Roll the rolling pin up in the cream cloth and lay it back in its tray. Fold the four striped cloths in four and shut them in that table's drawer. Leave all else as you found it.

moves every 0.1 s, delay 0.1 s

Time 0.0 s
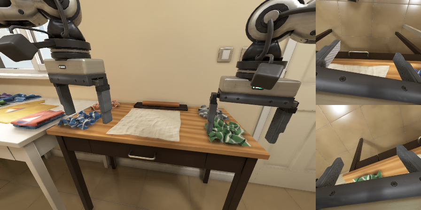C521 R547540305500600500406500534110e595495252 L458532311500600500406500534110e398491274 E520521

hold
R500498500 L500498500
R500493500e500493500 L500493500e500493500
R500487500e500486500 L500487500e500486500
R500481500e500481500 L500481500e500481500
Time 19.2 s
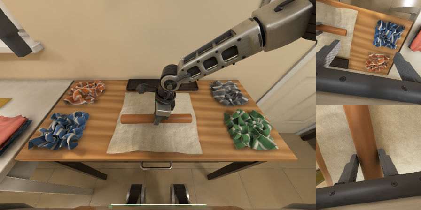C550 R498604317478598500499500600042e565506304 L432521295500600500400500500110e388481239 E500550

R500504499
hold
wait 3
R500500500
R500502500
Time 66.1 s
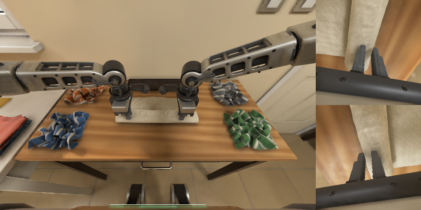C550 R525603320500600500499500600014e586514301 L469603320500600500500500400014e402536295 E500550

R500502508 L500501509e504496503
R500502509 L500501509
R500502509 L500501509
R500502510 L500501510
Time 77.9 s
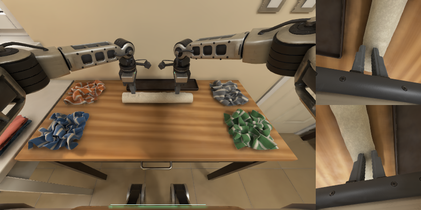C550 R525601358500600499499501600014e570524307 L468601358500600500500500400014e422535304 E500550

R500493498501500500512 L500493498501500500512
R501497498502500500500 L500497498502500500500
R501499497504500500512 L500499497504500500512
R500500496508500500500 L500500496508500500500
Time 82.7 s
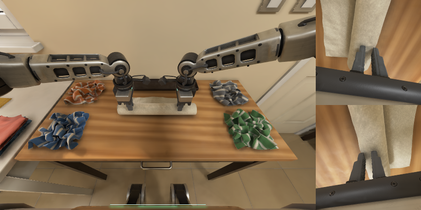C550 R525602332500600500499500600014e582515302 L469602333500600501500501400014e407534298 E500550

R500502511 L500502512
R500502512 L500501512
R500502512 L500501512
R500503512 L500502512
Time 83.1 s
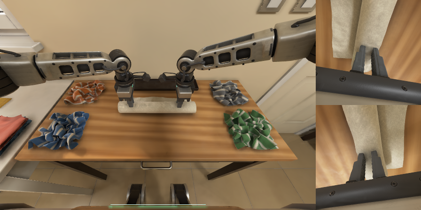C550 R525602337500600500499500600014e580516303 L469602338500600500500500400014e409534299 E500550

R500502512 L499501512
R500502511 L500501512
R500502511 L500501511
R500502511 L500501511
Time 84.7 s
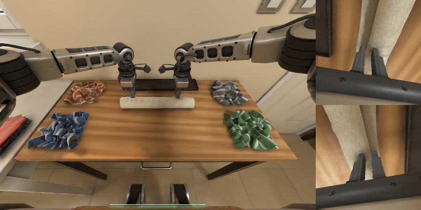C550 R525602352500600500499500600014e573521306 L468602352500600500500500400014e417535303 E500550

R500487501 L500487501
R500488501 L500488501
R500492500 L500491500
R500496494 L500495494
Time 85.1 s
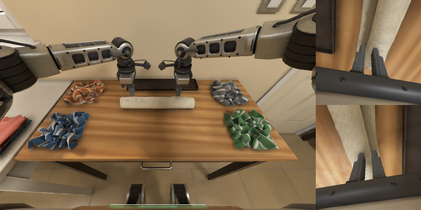C550 R525598352500600500499500600014e574519305 L469598353500600500500500400014e417533303 E500550

R500498487e505490497 L500498487
R500499480e508489496 L500500480
R500500475 L500500475
R500500476 L500500476
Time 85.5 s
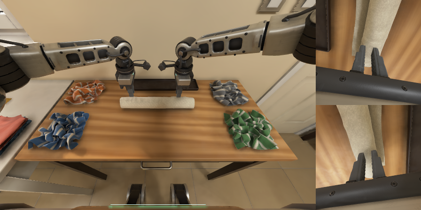C550 R525597347500600500499500600014e577516304 L469596347500600501500501400014e414532301 E500550

R500500481 L500500481
R500500489 L500500490
L500500497
hold
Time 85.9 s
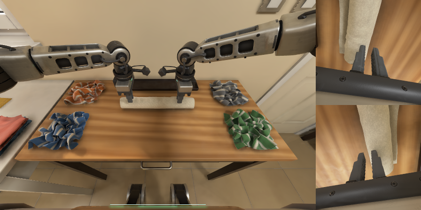C550 R525597339500600500499500600014e580513302 L469596339500600501500501400014e409532299 E500550

hold
R500504501 L500504500
R500509501 L500509501
R500512501 L500512502
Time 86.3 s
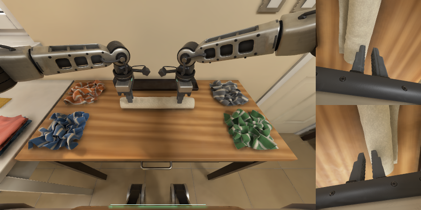C550 R525597339500600500499500600014e580514302 L469597339500600500500500400014e409532299 E500550

R500512502 L500512502
R500511502 L500511501
R500509502 L500509501
R500504503 L500504502
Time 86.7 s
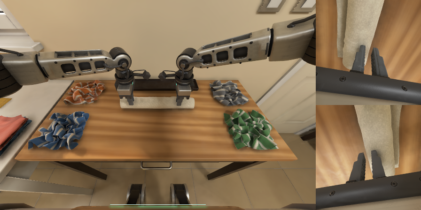C550 R525602339500600500499500600014e579517303 L469602340500600500500500400014e410535299 E500550

R500502504 L500501504
R500501506 L500501506
R500501507 L500500507
R500501507 L500500507
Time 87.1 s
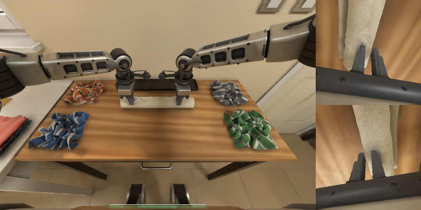C550 R525603342500600500499500600013e578518304 L469603342500600501500501400014e411535300 E500550

R500501508 L500500508
R500501508 L500500509
R500502509 L500501509
R500502509 L500501509
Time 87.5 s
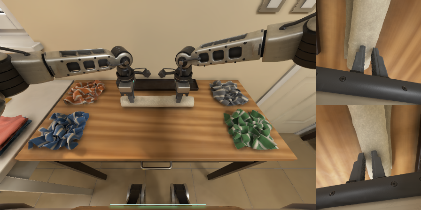C550 R525602345500600500499500600014e577518304 L469602345500600501500501400014e413535301 E500550

R500501509 L500501510
R500502510 L500501510
R500502510 L500501510
R500502510 L500501510
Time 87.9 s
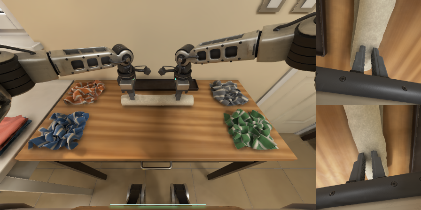C550 R525602349500600500499500600014e575520305 L469602349500600500500500400014e415535302 E500550

R500502510 L500501510
R500502510 L500501510
R500502509 L500500510
R500502509 L499501509
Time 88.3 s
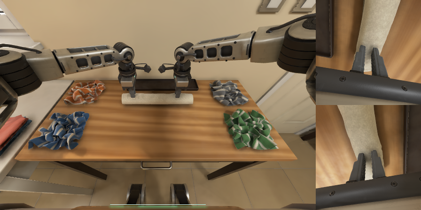C550 R525602353500600500499500600014e573522306 L469602354500600500500500400014e418536303 E500550

R500502509 L500501509
R500503508 L500502508
R500503507 L500502507
R500503506 L500502506
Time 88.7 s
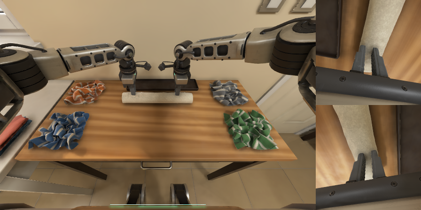C550 R525602357500600500499500600014e570523307 L469602357500600500500500400014e421536304 E500550

R500503505 L500502505
L500502503
hold
hold
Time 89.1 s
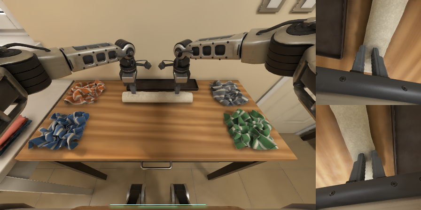C550 R525602359500600500499500600014e569524307 L469602360500600500500500400014e423536305 E500550

R500498500
R500493500501500500500
R500488500502500500500
R499484499502500500503
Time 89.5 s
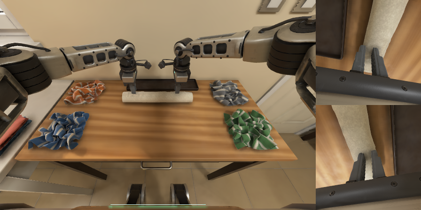C550 R525600359500600501499499600014e569523307 L469602359500600500500500400014e423536305 E500550

R499487499502500500500
R500491499504500500520
R501495496507500500500
R501499492510500500518e513484494
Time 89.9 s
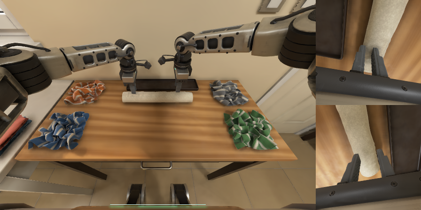C550 R525595358500600506499494600035e572519306 L469602359500600500500500400014e423536305 E500550

R500500490513501500500
R500500488515500500519
R500501488513500500500
R500502491509500500500
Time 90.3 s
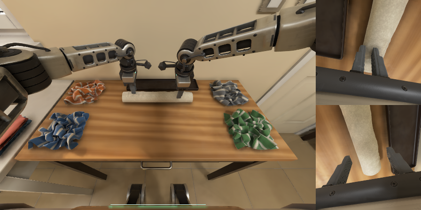C550 R525595353500596527499473596072e578511303 L469602359500600500500500400014e423536305 E500550

R500504497
R500507501501500500500
R500512504
R500515505
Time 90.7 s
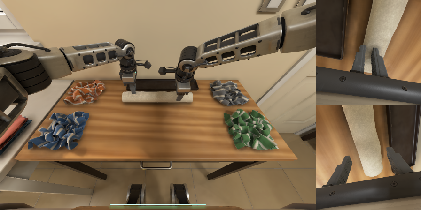C550 R525597352500595532499468595072e579510302 L469602359500600500500500400014e423536305 E500550

R500517506
R500518506e500519504
R500517506e502520503
R500515506e498515503
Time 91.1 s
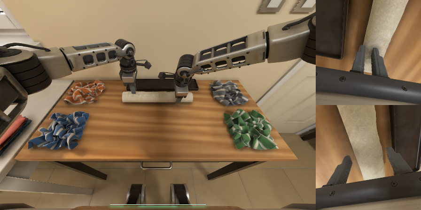C550 R525604355500595532499468595072e578516304 L469602359500600500500500400014e423536305 E500550

R500511504e497508502 L499502500
R500508502e498504501
R500504502
hold
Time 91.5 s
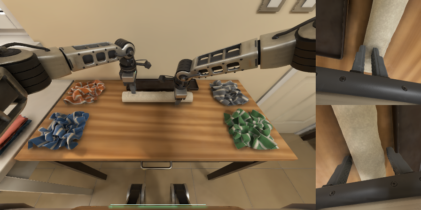C550 R525609356500595532499468595072e577520305 L469602359500600500500500400014e423536305 E500550

hold
R500500499500500500486
hold
R500501500
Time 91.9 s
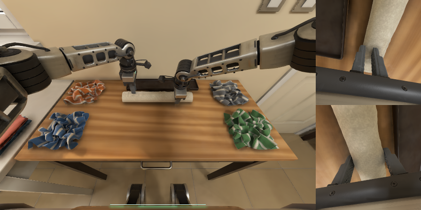C550 R525609356500595532499468595058e577520305 L469602360500600500500500400014e423536305 E500550

hold
hold
R500500500500500500486
hold
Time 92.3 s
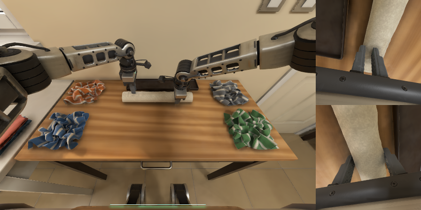C550 R525609356500595532499468595047e577521305 L469602360500600500500500400014e423536305 E500550

R500500499500500500490
R500500499500500500490
R500501499500499500490
hold
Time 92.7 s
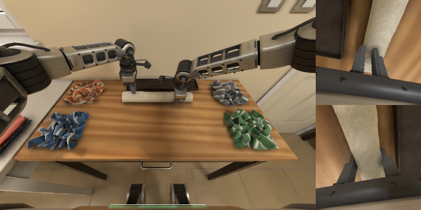C550 R525609356500595533500467595045e577520305 L469602359500600500500500400014e423536305 E500550

hold
hold
hold
R500500500
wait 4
L500497500
L500492500501500500500
L500487500502500500500e494489498
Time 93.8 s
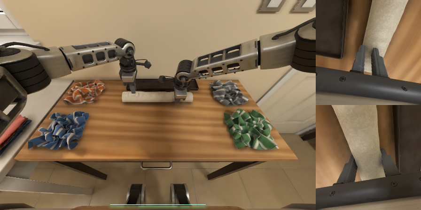C550 R525609356500595532499468595045e577520305 L469601359500600500500500400014e423536305 E500550

L499484499502500500503
L500486499503500500503
L501491498504500500518
L500495496506500500500
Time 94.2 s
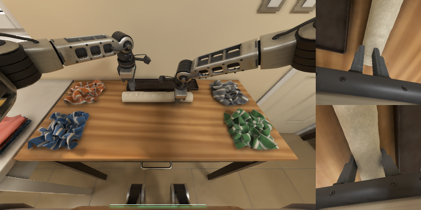C550 R525609356500595532499468595045e577520305 L469595359500600505500505400030e420531304 E500550

L499499493510500500518
L499500490513499500500
L500500487515500500519
L501500489513500500500
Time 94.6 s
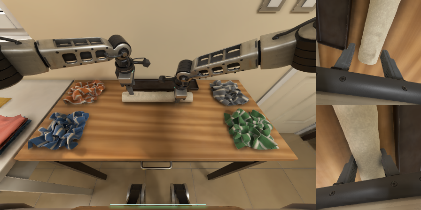C550 R525609356500595532499468595045e577520304 L468594355500598521501521402067e413530301 E500550

L500502492509500500500
L500504497505500500500
L500507500
L500512503
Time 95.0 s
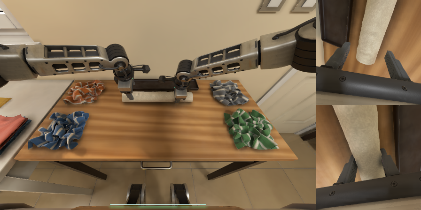C550 R525609356500595532499468595045e577520305 L469595352500594533500533406072e407530298 E500550

L500515505
L500517506
L500518506
L500517506
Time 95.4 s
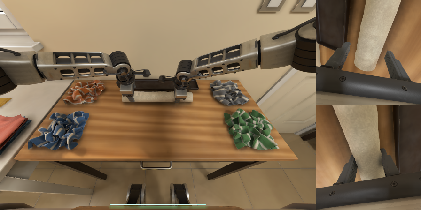C550 R525609356500595532499468595045e577520305 L469602355500595533500533405072e409533299 E500550

L500515506
L500511504
L500508502
hold
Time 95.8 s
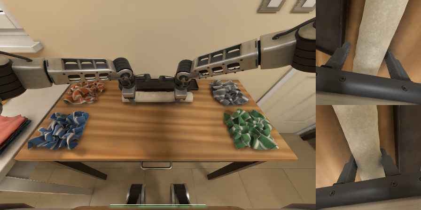C550 R525609356500595532499468595045e577520305 L469608357500595533500533405072e411537300 E500550

hold
L500500500500500500486
hold
L500500500
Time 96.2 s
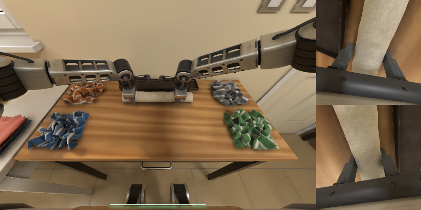C550 R525609356500595532499468595045e577520305 L468608357500595533500533405058e411537300 E500550

hold
L500500500500500500486
hold
L500500500
L500500499500500500490
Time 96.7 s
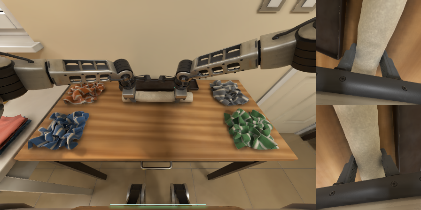C550 R525609356500595532500468595045e577520304 L468609357500595533500533405046e411537300 E500550

L500500499500500500490
L500499500500500500490
hold
hold
L500500500
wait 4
R500496500 L500495501
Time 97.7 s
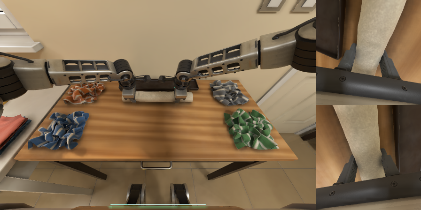C550 R525609356500595532499468595045e577520305 L468609356500595533500533405046e411537300 E500550

R500491501 L501490501
R500486501 L501485501
R500483501 L501483501
R500482501 L501482502
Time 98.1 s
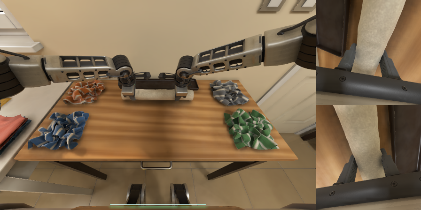C550 R525604356500595532499468595045e578519304 L469604357499595533500533405046e411535300 E500550

R500483501 L501482502
R500485502 L501485502
R501487503 L501487503
R502490506 L503490506
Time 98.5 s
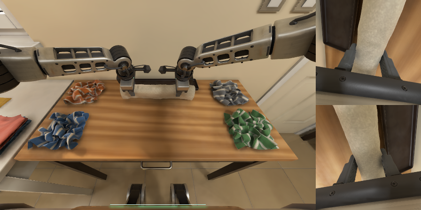C550 R525598357500595532499468595045e579515303 L469597358499595532500532405046e410532300 E500550

R504492510 L505492510
R506493516 L507493516
R507493521 L508493521
R508494523500500500500 L509494524
